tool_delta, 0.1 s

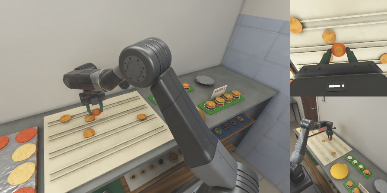R -240 524 558, 0 100 0, 87 0 49, 49. Base. Camera 601, 2 60 80, 100 -3 0

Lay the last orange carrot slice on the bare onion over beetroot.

R502554499500500500498
